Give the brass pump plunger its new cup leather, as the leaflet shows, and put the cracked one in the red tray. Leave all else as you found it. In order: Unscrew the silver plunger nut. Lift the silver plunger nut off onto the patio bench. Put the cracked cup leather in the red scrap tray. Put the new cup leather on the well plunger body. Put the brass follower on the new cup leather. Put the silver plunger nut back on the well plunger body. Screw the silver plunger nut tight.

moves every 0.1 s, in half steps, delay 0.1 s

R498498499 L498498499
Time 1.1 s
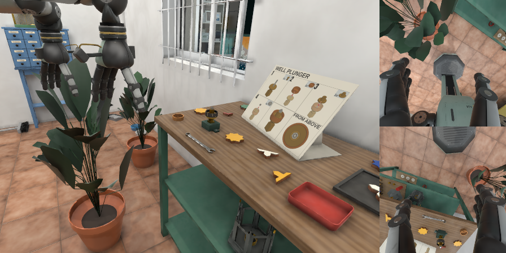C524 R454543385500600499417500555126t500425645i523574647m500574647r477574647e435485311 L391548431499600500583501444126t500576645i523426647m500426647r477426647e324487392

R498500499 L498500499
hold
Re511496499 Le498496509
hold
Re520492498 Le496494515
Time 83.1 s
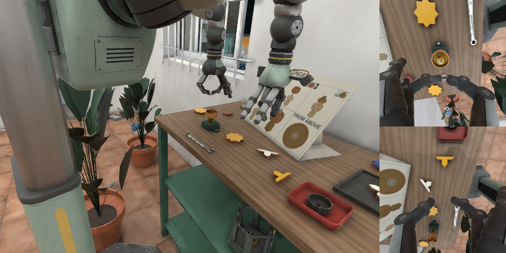C524 R560554398501600500424500435032t500475645i523603629m500524646r477600631e566458329 L526562469500600500404500472007t500516629i523422644m500491631r477421645e462462500

L503536500
L497518500
L496504499501500498500
hold
hold
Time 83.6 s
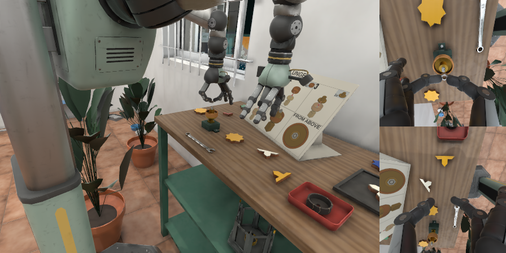C524 R560554398501600500424500435032t500475645i523603629m500524646r477600631e566458329 L527568468500600500406500465007t500516629i523422644m500491631r477421645e465468499

L497500500
hold
hold
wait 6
L496498502
hold
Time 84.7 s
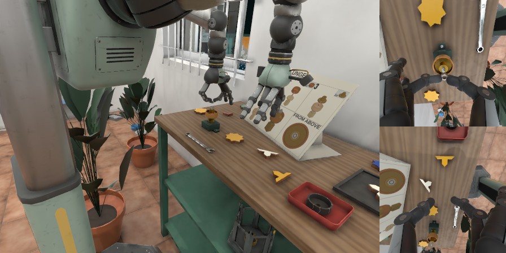C524 R560554398500600500424500435032t500475645i523603629m500524646r477600631e566458329 L527569468500600500406500465007t500516629i523422644m500491631r477421645e465468499

hold
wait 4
L497500500
L497504500
L499508502
L500508500
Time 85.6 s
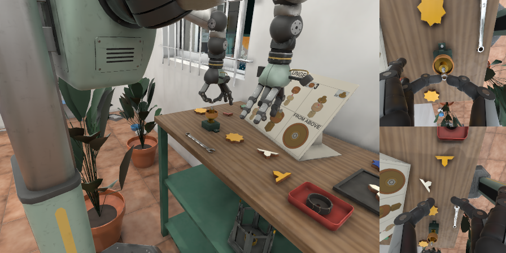C524 R560554398501600500424500435032t500475645i523603629m500524646r477600631e566458329 L527569468500600500406500465007t500516629i523422644m500491631r477421645e465468499

L498508499
L497508500
L497508500
L497508500
L497508500
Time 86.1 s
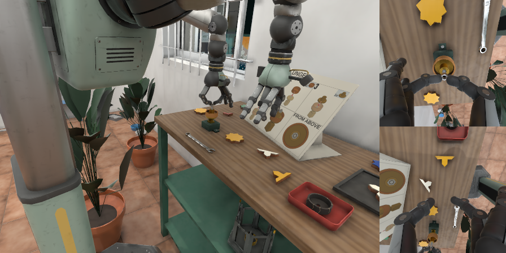C524 R560554398501600500424500435032t500475645i523603629m500524646r477600631e566458329 L527572468500600500406500465007t500516629i523422644m500491631r477421645e466470499

L497508500
L497508500
L497508500
L497508500
L497508500
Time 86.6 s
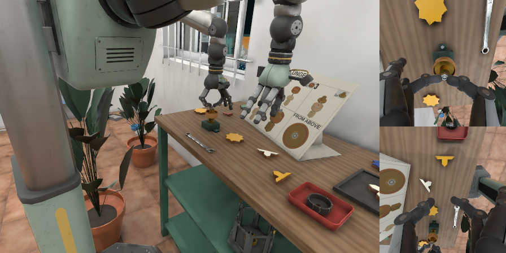C524 R560554398501600500424500435032t500475645i523603629m500524646r477600631e566458329 L527575469500600500406500465007t500516629i523422644m500491631r477421645e466472499

L497498500
hold
hold
hold
hold
hold
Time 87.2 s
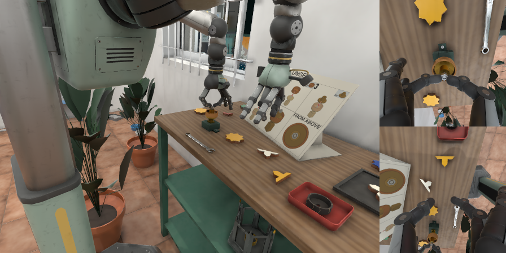C524 R560554398500600500424500435032t500475645i523603629m500524646r477600631e566458329 L527575469500600500406500465007t500516629i523422644m500491631r477421645e466472499

L498498499500516500500
L498500499500536500500
L500500497500566500500
L498500496500594500500e509474486
L497500495500606500500
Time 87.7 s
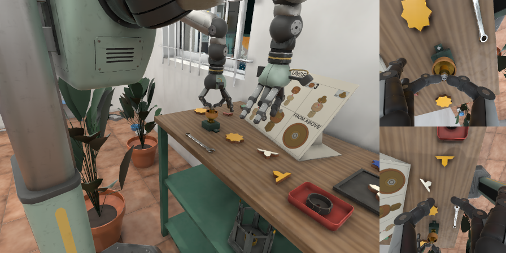C524 R560554398501600500424500435032t500475645i523603629m500524646r477600631e566458329 L528575468500600500400500503007t500516629i523422644m500491631r477421645e467471498

L497500495500608500500
L495500496500610500500e507470485
L494500498500610500500
L494500498500608500500
L494498495500610500500e508472481
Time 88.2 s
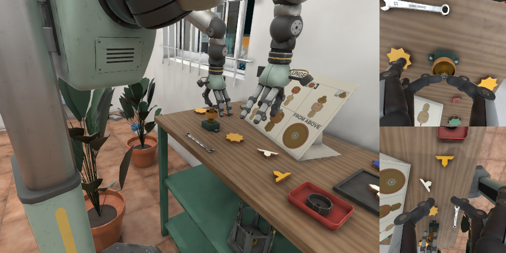C524 R560554398501600500424500435032t500475645i523603629m500524646r477600631e566458329 L527575467500600500451500587007t500516629i523422644m500491631r477421645e469462494

L494498498500610500500e503482490
L493500499500608500500e503496497
L492500501500608500500e497500503
L493500502500608500500e498508506
L494500501500608500500e499502502
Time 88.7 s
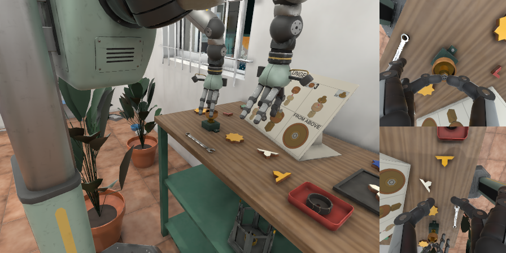C524 R560554398500600500424500435032t500475645i523603629m500524646r477600631e566458329 L526575467500600500551500586007t500516629i523422644m500491631r477421645e469458492

L495500503500608500500e500502500
L495500503500608500500e500506503
L495500503500610500500e500500500
L496500505501608498500e500500500
L497500503500608500500e499508504
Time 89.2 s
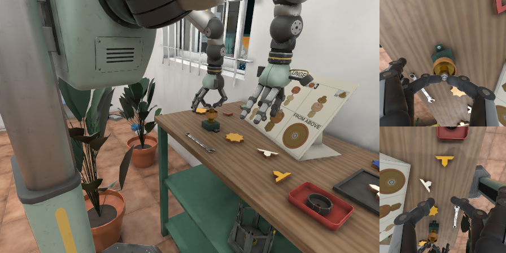C524 R560554398500600500424500435032t500475645i523603629m500524646r477600631e566458329 L526575468500600500600500500007t500516629i523422644m500491631r477421645e469458492

L497500503500610500500e502506501
L497500503500610500500e502506501
L497500503500610500500e501500498
L500500503500608500500e501500498
L500500503500610500500e503506500
